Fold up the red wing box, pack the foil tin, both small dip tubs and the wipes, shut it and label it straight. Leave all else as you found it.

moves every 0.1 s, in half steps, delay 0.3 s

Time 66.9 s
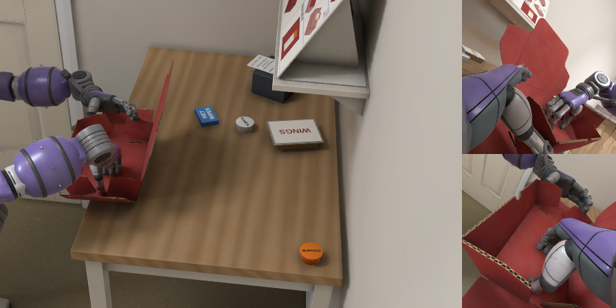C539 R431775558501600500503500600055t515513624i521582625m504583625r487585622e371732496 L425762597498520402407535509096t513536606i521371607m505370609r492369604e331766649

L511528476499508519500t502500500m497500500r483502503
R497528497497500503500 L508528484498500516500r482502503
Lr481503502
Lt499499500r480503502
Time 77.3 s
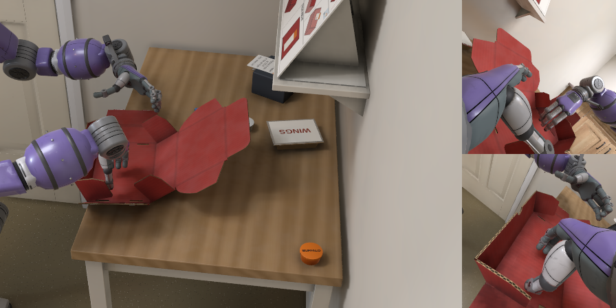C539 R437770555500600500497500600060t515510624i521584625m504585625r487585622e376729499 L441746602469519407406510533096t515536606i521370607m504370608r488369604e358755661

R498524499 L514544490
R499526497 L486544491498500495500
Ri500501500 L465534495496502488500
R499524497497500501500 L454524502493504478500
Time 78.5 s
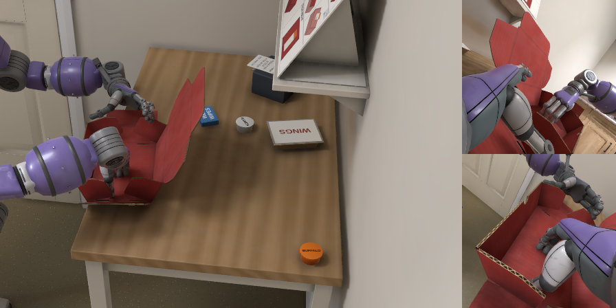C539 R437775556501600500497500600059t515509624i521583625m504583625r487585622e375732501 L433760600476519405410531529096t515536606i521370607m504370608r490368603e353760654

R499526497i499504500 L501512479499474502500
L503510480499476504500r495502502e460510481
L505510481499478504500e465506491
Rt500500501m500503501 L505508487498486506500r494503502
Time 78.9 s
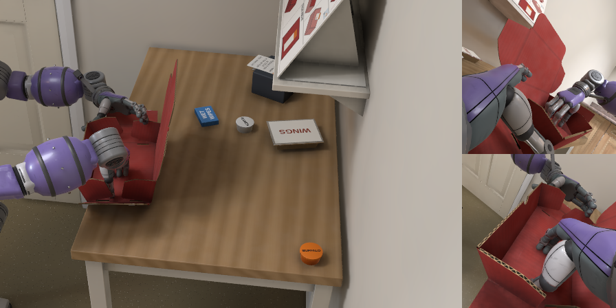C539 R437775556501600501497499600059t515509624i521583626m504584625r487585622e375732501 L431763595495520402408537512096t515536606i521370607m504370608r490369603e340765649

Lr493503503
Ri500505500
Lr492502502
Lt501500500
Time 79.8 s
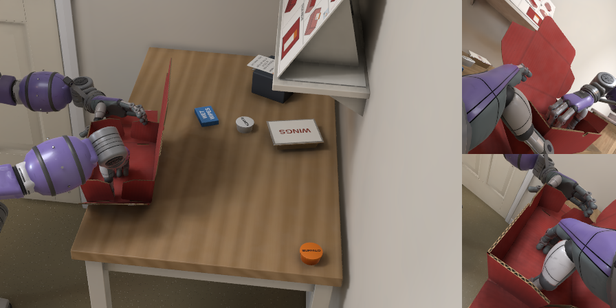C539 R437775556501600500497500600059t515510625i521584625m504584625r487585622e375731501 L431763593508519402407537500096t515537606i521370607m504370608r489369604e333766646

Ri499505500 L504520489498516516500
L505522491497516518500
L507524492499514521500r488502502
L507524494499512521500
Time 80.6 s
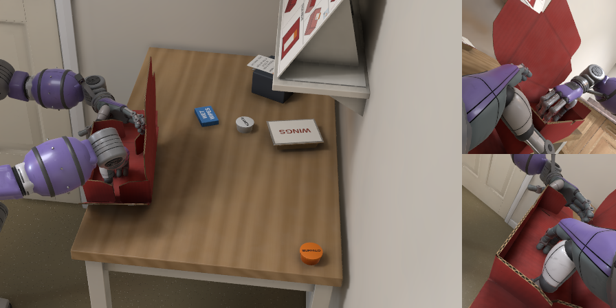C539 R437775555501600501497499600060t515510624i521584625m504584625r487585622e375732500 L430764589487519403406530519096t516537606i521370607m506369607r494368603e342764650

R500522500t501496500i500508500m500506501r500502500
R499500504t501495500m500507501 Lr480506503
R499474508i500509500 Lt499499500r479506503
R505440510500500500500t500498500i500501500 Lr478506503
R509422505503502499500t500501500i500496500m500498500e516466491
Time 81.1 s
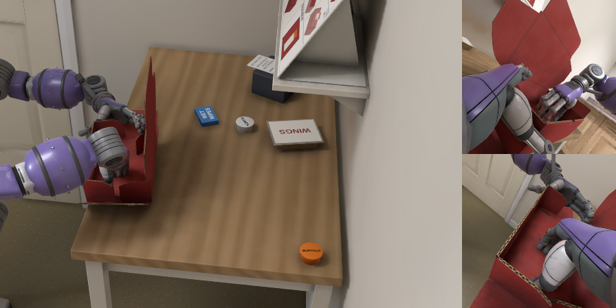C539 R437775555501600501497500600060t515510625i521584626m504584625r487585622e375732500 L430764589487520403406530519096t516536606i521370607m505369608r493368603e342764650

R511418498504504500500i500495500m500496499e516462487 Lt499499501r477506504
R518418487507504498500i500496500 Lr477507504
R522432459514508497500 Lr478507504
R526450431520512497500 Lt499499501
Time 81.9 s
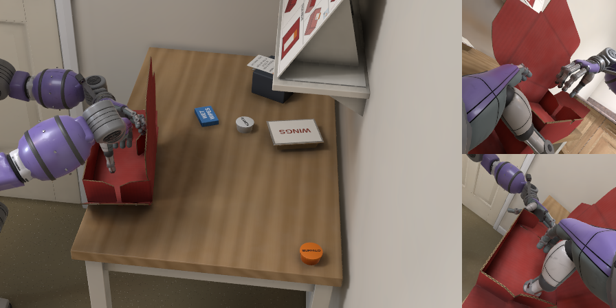C539 R441749549504599511504489599066t516507625i521587626m504587625r487587622e377722494 L430764589487519403406530519096t515536606i521370607m505369608r493368603e342764649

R509498409528518494500
R501506413528518494500
R494510419528518494500 Lr474509504
R492512418531518492500 Lr476509504
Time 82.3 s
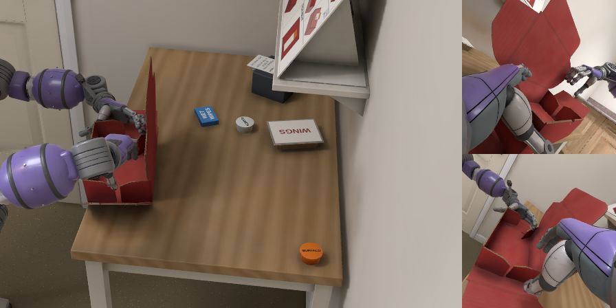C539 R446744529511595530516469594065t516507625i521587626m504587625r487587622e370723486 L431764589487520403406530518096t515536606i521370607m505369608r493368604e342764650

R494518425528518494500 Lr474509504
R494526431528518494500e474514490 Lr477509504
R495546456526516495500e479522499
R499564480519512496500
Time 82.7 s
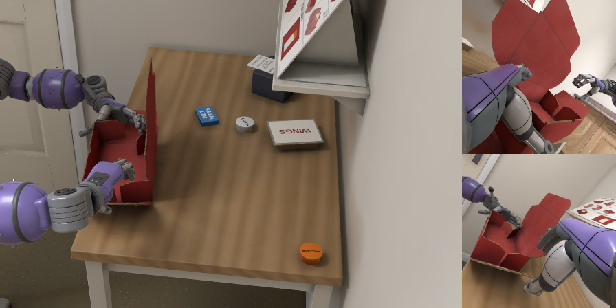C539 R445745511521585549525447581065t516507625i521587626m504587625r487587622e362727481 L431764589487520403406530518096t515536606i521370607m505369608r493369604e342764649

R502566494514510497500
R503554499511508498500
R503530499
hold
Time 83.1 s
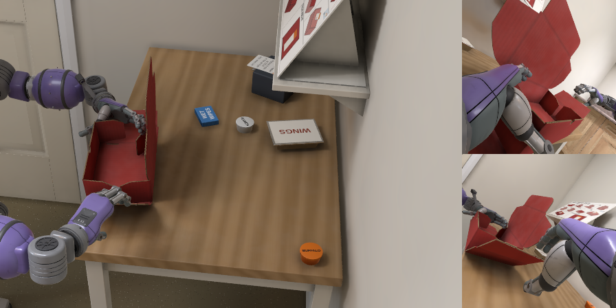C539 R444753501531573560532432566065t516507625i521587626m504587625r487587622e358732481 L431764589487519403406530518096t515536606i521370607m505369608r493369604e342764650

R504502501500500500500 Lt500499500r476508504
hold
R503504503t499502500i500498500m500497500r500497500 Lr476507504
R507506522500498500500t499508500i500493500m500492500r500495500 Lr474508504
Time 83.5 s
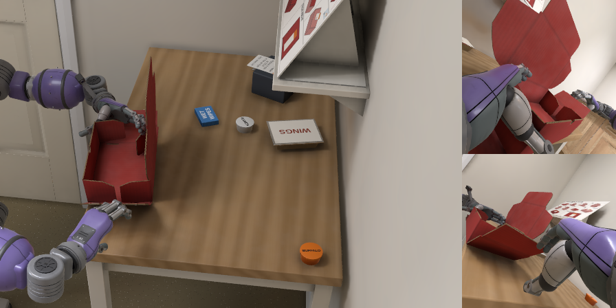C539 R444760501534569563533428561065t516507625i521587626m504587625r487587622e358734483 L431764589487519403406530518096t515536606i521370607m505369608r493370604e342764650

R511506545500496500500t500503500i500499500m500499500r500495500 Lr476508505
R512490558500492500500t501516498i500492499m500496499r500495500
R513472563502488501500t500502500i500496500m500496500r500496500 Lt500498502r474509504
R513466567503484499500t500502500i500495500r500496500
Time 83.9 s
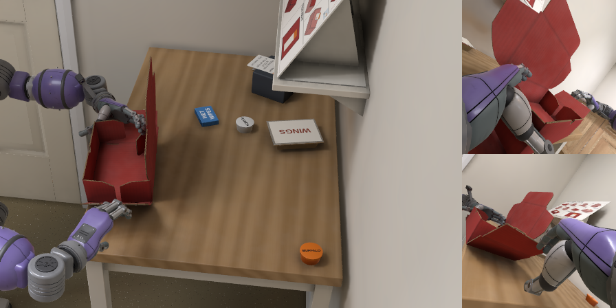C539 R444761503534569564533428561060t515509625i521584626m504584625r487584622e358735484 L431764589487520403406530518096t515537605i521370607m505369608r493369604e342764650

R516472572503482499500t500503500i500497500m500499500 Lr476509504
R515482574504482500500t501518497i500490499m500497499 Lt499499501
R516492577505482498500t502528493i500485497m500494498e534496530
R513506584501482496500t499494501i501505501m501503502 Lr474510505
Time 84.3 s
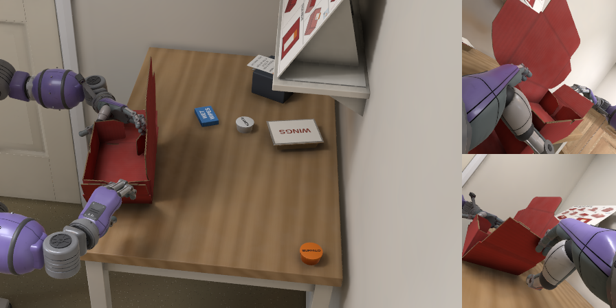C539 R446756517529568567527427563047t515516624i521578625m504579625r487579622e360737488 L431764589487519403406530518096t515536606i521370607m505369608r493369604e342764650

R510516581495486496500i501510501m501507503 Lr474512507
R507520567482486496500t499482503i500509501m501509503 Lt501499501r474515508
R505518549473486492500i500506500m501507501 Lt502499501
R505522544467484492500i501510502m502507501 Lt503499501r474517510
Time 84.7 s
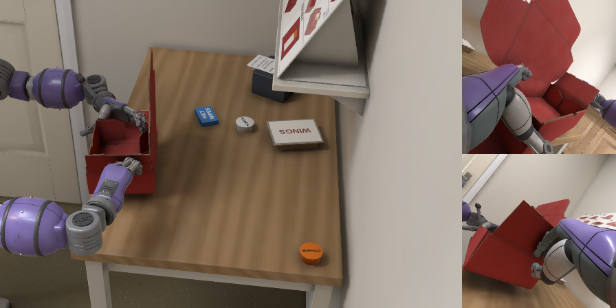C539 R448753532522566572518425563019t516535621i521568624m503570623r487577622e366737494 L431763590489520403407531517096t514536606i521370607m506369608r494365600e342764650

R503524544462482492500i502512502m502508501 Lr474516510
R500524545459484491500i502514503 Lt504499501
R498526544457488488500i502517503m502511501 Lr474518512
R497532548457492488500i503520503m502514501 Lt505499501r474519512
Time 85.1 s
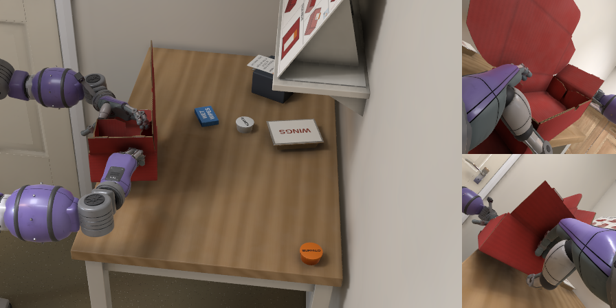C539 R450754539520574564508433574039t515517624i520569623m503574625r487577622e370735496 L431763591490521403407532516096t513536606i521370607m506369608r494364598e341764650

R494534549458494486500i503522503m503517502 Lr474520513
R492536550457494484500i503524502m503520502 Lt505499501r474521514
R488540549459494484500i503526502m503523503e490502492 L495526468t505499501r474522515
R504500501505500504500t500503500i504523501m503521503r500499500e503500503 L504502501500500500500r475524516
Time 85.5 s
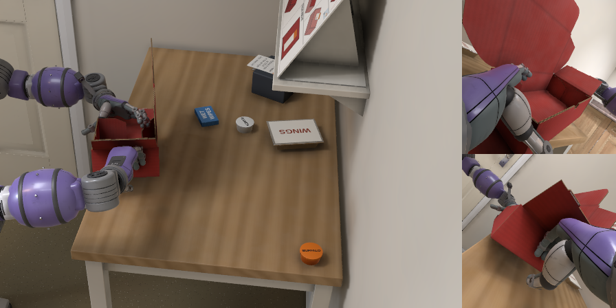C539 R450756541525586545500453588035t515517624i520566624m504567624r487577622e370733494 L432763592492521403407533515096t513536606i521370607m506369608r494362597e341764650

R504494501517498511500i504521500m503520502 Lt505499501r475525516
Ri503517500m502515501 Lr484525514
Rm501509501
Ri502512500m501507501 Lt501498501r493516507
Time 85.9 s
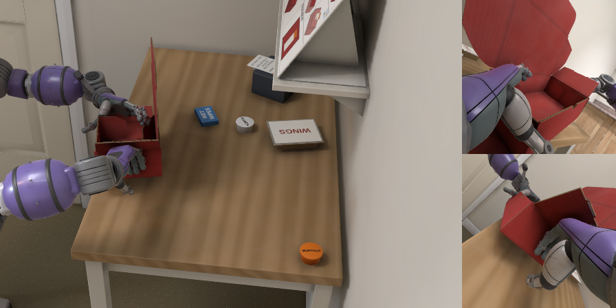C539 R450759541530589535499463593042t515518624i521574626m505574625r487576622e368733492 L432763595495523403408538514096t516537606i521370607m505369608r487367602e340764651

Ri501511500m501505501 Lr495514506
R499508508i501510500m500504500 Lt500498501r494507503
R499512504i500509500m500503500 Lt500498502r496509505
R497516501i500508500m500502500 Lr495502501
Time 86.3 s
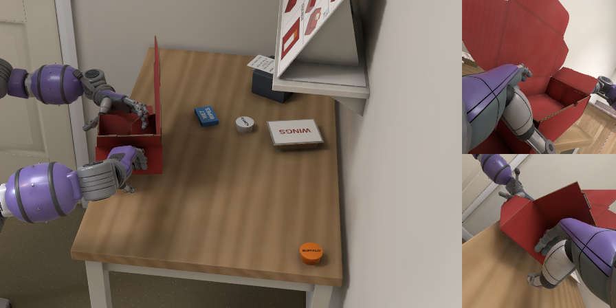C539 R451758540530588536500462593044t515520624i522578626m506580626r487574622e369733493 L432762595496524403409539513096t517537606i521370607m504369608r479381611e340764651

R499516497m499501500 Lt500498502r496501501
R500516496i500506500m499501501 Lr496499500
R498516493i500505500m499500500 Lt500498501r496502502
R499518491i500503500m499499500 Lt499498501r496501502
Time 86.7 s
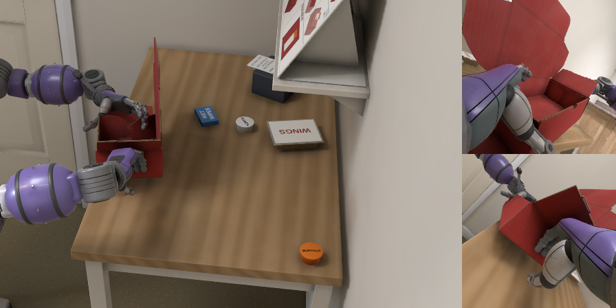C539 R451759540530589536499463593043t515520624i522578626m505578626r487574622e369733493 L432762595496524403409538514096t516537606i521370607m504369608r480381611e340764651

R499520491i500502500 Lr496500501
R501520492i501500500m500499500 Lt500498501r497500500
R502520490i500498500m500499500 Lr495501500
R499518491i500495499 Lr496501500
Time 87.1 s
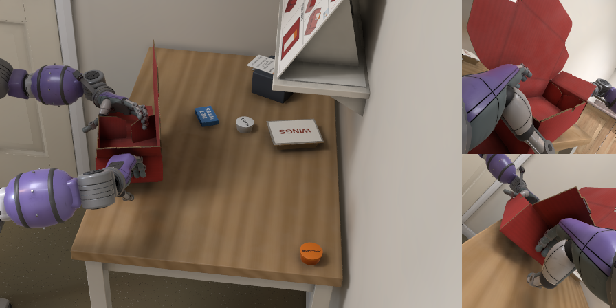C539 R451762538529589536499463593043t515520624i521580626m504577626r487574622e368734493 L432762594495523403408537514096t516536606i521370607m504369608r482375609e340764651

R499516491i499494499m500499499 Lt500499500r496499499
R501516492 Lr497498499
R501516492 Lt500500501r497498498
R500512494 Lt500500501r498498498
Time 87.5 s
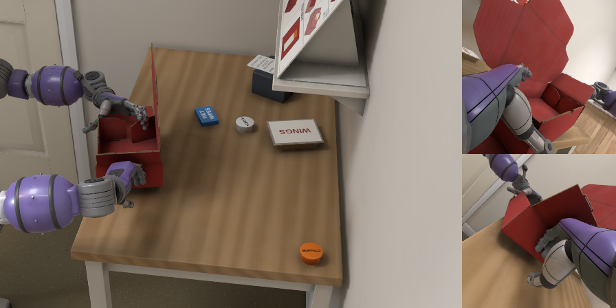C539 R450766536529589536499463593041t515520624i521578626m504574626r487574622e368734493 L432763594494523403408536515096t515535607i521370607m504369608r484373608e340764651

R501506498 L503508499r498498498
Lt500500499
Lr497500499
Lt499500500r497500500
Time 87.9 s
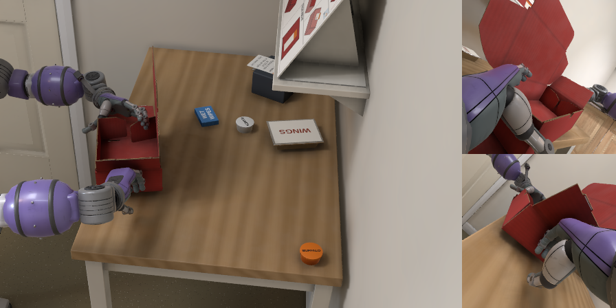C539 R450769534529589536499463593039t515520624i521574625m504573625r487574622e368735493 L432763593493523403408535515096t515536607i521370607m504369608r486370605e340764651

L503506499498502506500r497501500
L504506500498506506500r497501501
Rm501501500 L504508500497510507500t499500500
L504508500497512507500
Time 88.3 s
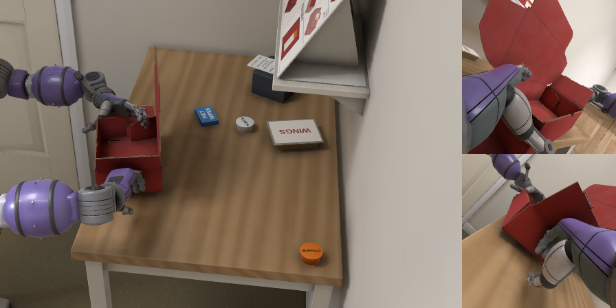C539 R450769534529589536499463593039t515520624i521574625m504573625r487574622e368735493 L432763593493523403407535515096t515536606i521370607m504369608r487368603e341764651

R502500501m501501501 L504508500498510506500
R502496501504500501500 L504508500498508506500r495502502
R503492503507502505500 L504508500497506507500
R505490504507502505500 L504508500497506507500r495502502
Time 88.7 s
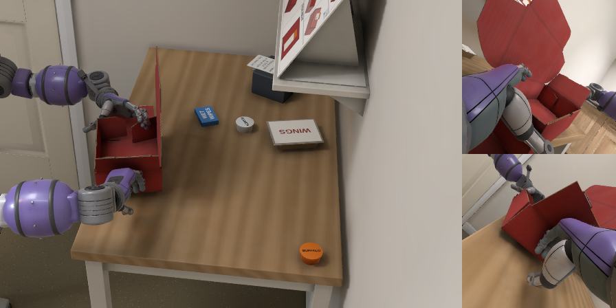C539 R450769534529589536499463593039t515520624i521574625m504573625r487574622e368735493 L432763593487522403408534520096t515536606i521370607m504369608r489368603e344763651

R505490504507502503500m499500500
R503490503507502503500 L504508500500504506500r494502502
R502492505507500505500
R504490506507500505500 Lt501500500
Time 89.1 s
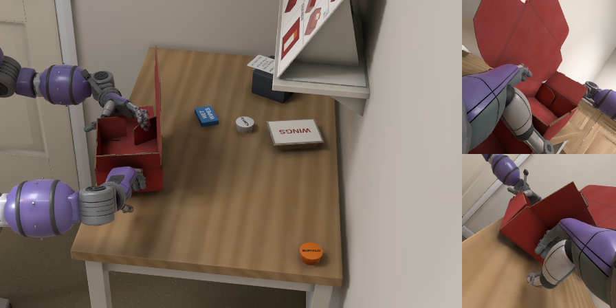C539 R451767535527588539501459591039t515520624i521574625m505573626r487574622e369735494 L432763593483522404409535524096t515536606i521370607m504369608r489369604e346763652

R503490503507502503500m500501499 Lr494501501
R503492503507502503500 L502508501
R502492505507502505500
R504492506507502505500
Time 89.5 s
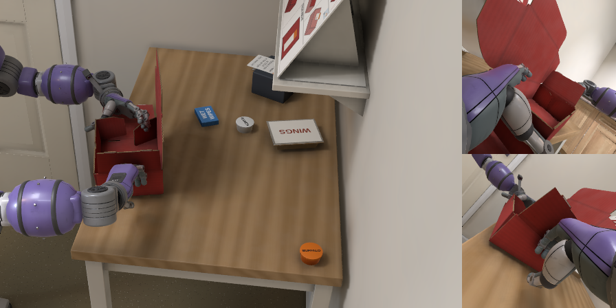C539 R451765536525586544503454589038t515520624i521574625m504573626r487574622e370734495 L432763593481522404410535525096t515536606i521370607m504369608r488370605e347762652

R503492503507502503500
R503492503507502503500
R503492503507502505500m500501500 Lt499500500r494501500
R505490504507500505500
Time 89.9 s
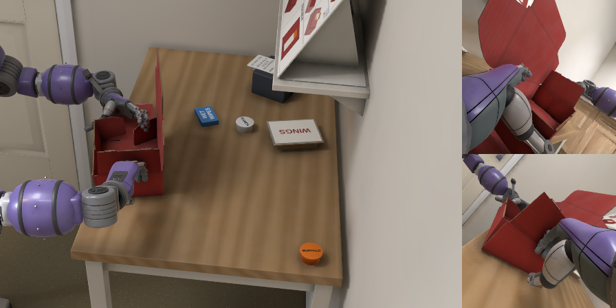C539 R451763537524584548505450586038t515520624i521574625m504573625r487574622e370734496 L432763593481522404410535526096t516537606i521370607m504369608r488369605e347762652

R504490506507500503500m500502501
R504492506507502503500
R502492505507502505500
R502492505507502505500
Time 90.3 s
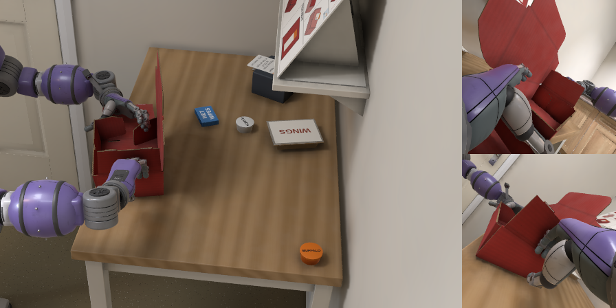C539 R452761538522582553508445583038t515520624i521574625m504573625r487574622e371734496 L432763593481522404410535526096t515537606i521370607m504369608r488370604e347762652

R505490504506502502500 Lr494501501
R505492504507502503500
R503490503507502505500 Lr494501502
R502492505507500505500i501501501
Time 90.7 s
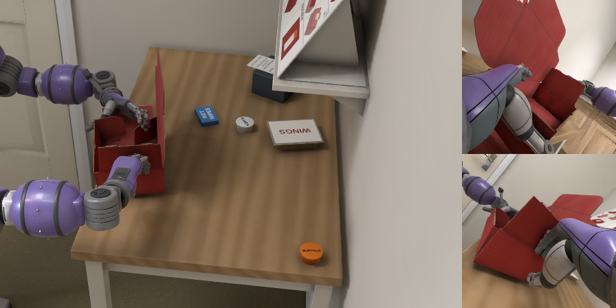C539 R452759539520580557511441580038t515520624i521573625m504574625r487574622e372734497 L432763593481522404410535525096t515537606i521370607m504369608r488369604e347762652

R503490503507500503500
R505492504507502503500
R504492506507502505500m500499500
R502492505507502505500i500503500
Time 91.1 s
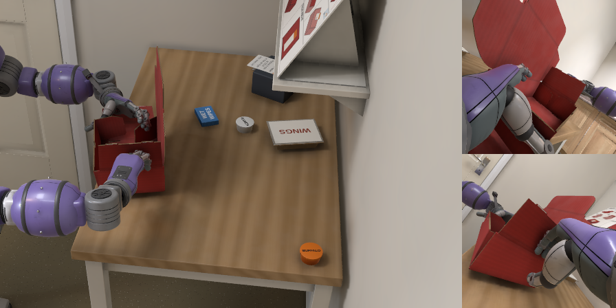C539 R453756540518577561513437576038t515520624i521572625m504574626r487574622e372734498 L432763593482522404410535525096t515537606i521370607m504369608r487368604e347762652

R502492505507502503500i500504500 Lr494503502
R502496505i500505500 Lt500499500
Ri500505501
R502500501i500505501
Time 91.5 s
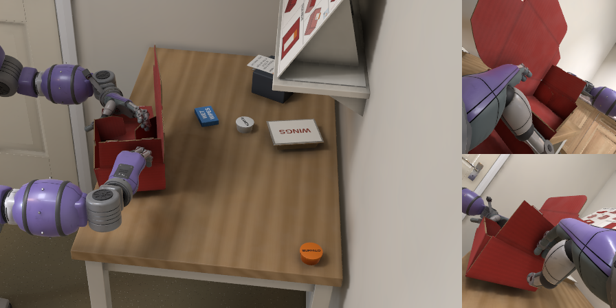C539 R453754541517574565516433573037t515520624i521571625m504574626r487574622e373734499 L432763593482522404410535525096t515537606i521370607m504369608r487368604e347762652

Ri500505501
hold
R503502497i500505500 L503512497498502512500t501499501
R507504492 L505514493497502514500
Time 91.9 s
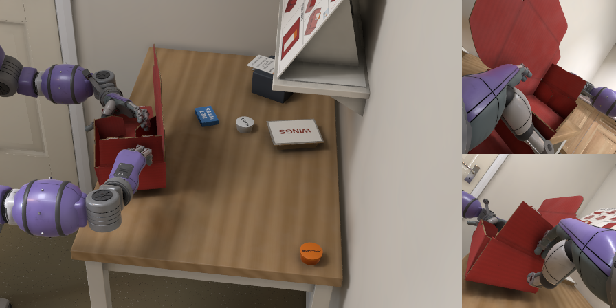C539 R453753541517573566516432571038t515520624i521572625m504573626r487574622e373734499 L432763593482522404410535525096t515537605i521370607m504369608r487369604e347762652

R509506488i500505500 L503516493496502516500t501499502
R509506488 L503518493498502516500
R511502489 L505518493497502518500
R510500491i501504501 L506520496497500518500t499500499r491502502
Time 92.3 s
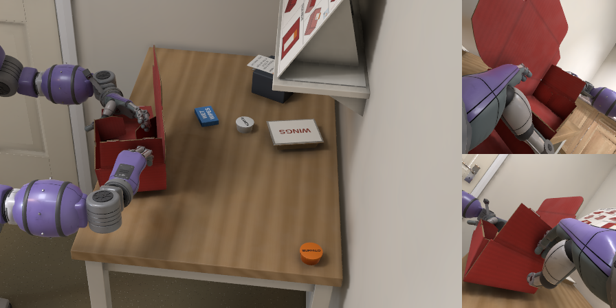C539 R454753540517573566517432571038t515520624i521573625m504573626r487574622e373733499 L432763593481522404409534525096t515536606i521370607m504369608r489369604e347762652

R511498489499500502500i501502501 L504520495497500518500
R511496489i500500501 L503520497t499500500r489503502
R509496493i500498500
Ri500496499 Lr488503502
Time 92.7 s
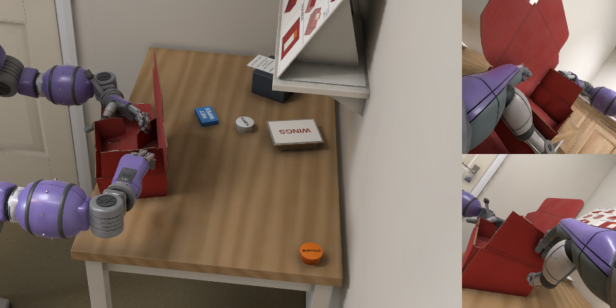C539 R455754538517573566516432571040t515520624i521577626m504573626r487574622e376730500 L433763592480521404408531526096t516536606i521370607m504369608r492369604e348762651

Ri500497499
Lr487503502
hold
Lr486503502
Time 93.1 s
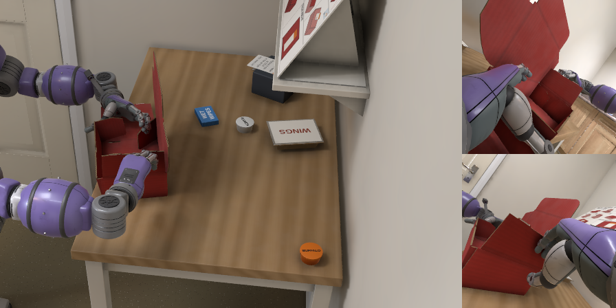C539 R456753536517573566517432571039t515520624i521575626m504573626r487574622e378728500 L433763591480521404408531526096t515537606i521370607m505369608r492369604e348762651

R504504500
R506504500 Lr485502503
Lr484502503
Lr484503503
Lr483504503
Lr483505503
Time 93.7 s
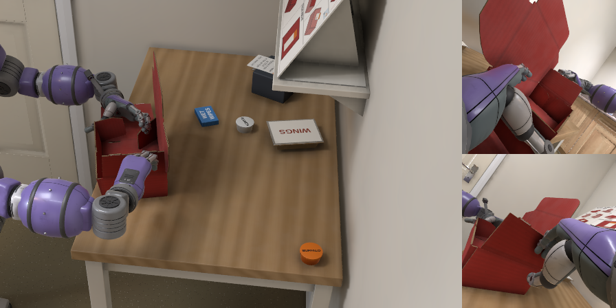C539 R457753536517573566517432571038t515520624i521574625m504573626r487574622e378728501 L433763591480521404409531526096t515537606i521370607m504369608r491369604e348762651

R505504504t500497500i500503500m500504500r500504500 Lr483505503
R506504519504496500500 Lt500499500r483506503
R508506535507494498500 Lr483506503
R506512545502494494500i500503500
R502518546495494492500
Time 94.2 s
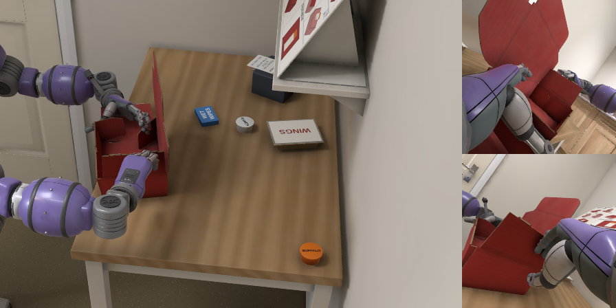C539 R457753537517573566517432571041t515519624i521575625m504575626r487576622e378728501 L433763591480521404409531526096t515537606i521370607m504369608r489368604e348762651

R503520537485492490500 Lr483505502
R503518531476488489500i500504501
R503516525472488489500i500505501 Lt501499501
R504514519470488489500e504490495
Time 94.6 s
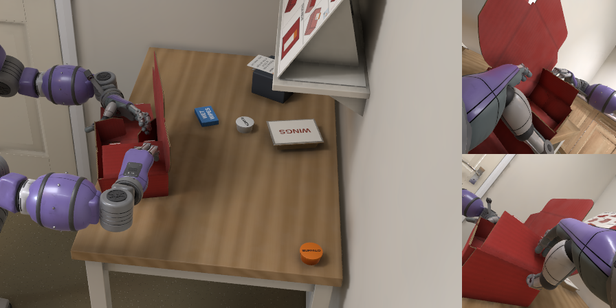C539 R457755546517572567509431572044t515517624i521574625m504577626r487578622e380729505 L433763591480521404409532526096t515537605i521370607m504369608r488369604e348762651

R503514516469490486500
R503516514469490486500 Lt501499501
R501516513471492487500 Lr484504503
R501518513471492485500
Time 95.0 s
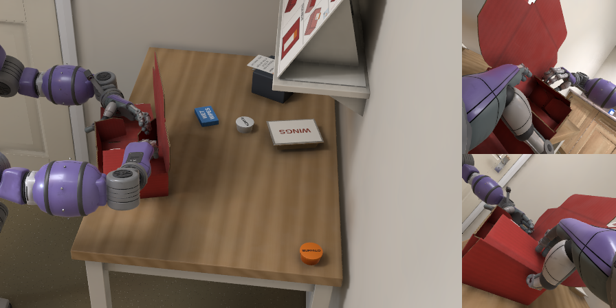C539 R457758550519583552496448585045t515517624i521578626m504577626r487578622e381728506 L433763591480522404409532526096t515537606i521370607m504369608r487370604e348762651

R500522511470494482500i500499500
R501526509471496481500
R500532504474496479500 Lr485506503
R500534500476496478500i501498500
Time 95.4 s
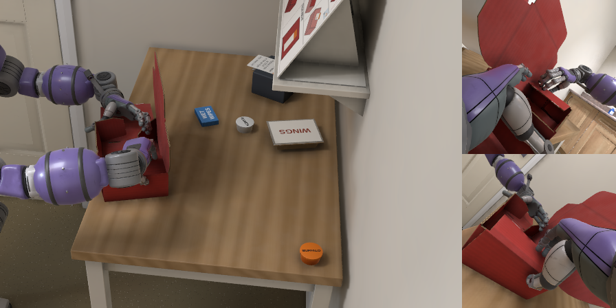C539 R457761552527590534486469594047t515517624i521580626m504577626r487578622e380728505 L433763591480522404409532526096t515536606i521370607m504369608r487368604e349762651

R501538498478498479500 Lr485506503
R501534498482498480500i501497500
R501520496
hold
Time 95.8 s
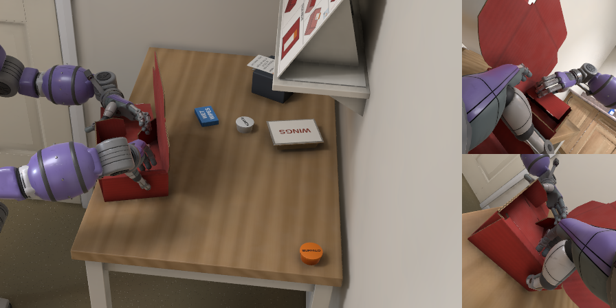C539 R457767552541589518480490597046t515517624i521579625m504577626r487578622e377731502 L433763591480521404409532526096t515536606i521370607m504369608r487369604e349762651

hold
R510510497489500511500m500498500r500499500
R517514496481500523500t500505500i500499500m500494500r500495500
R520512497479502526500 L504518501497502514500
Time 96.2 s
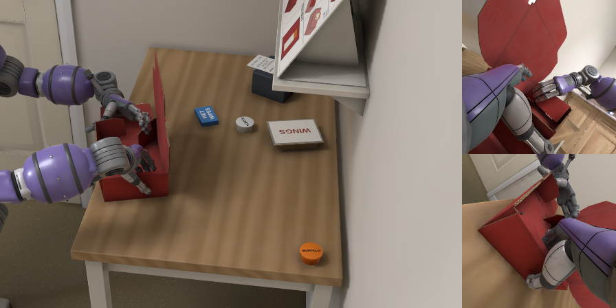C539 R457770552547587513479497598046t515517624i521578626m504577626r487578622e374733500 L433763591480521404409532526096t515536606i521370607m504369608r487369605e349762651

R520512497477502526500m500494500r500495500 L506514500496502509500r486505502
R517512494478502524500t500504500m500500499r500495500 L508510501497500507500
R512512492480502525500r500495500 L507506503498500506500
R508512490481502523500t500503500m500501500r500495500 L507506503t499500500r489502501
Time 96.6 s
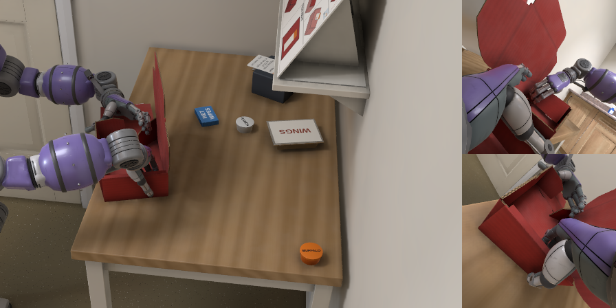C539 R459772551533594501479506597040t515521624i521578626m504573626r487573622e381727506 L433763591480522405410533527096t516536606i521370607m504369608r485370605e349762651

R506512489482502519500t500504500r501500500 Lr494501501
R504512491487502512500m500501500 Lr496500500
R502510494494502504500t500504500 Lr497500500
Rt500503500 L503510499499500508500r497500500
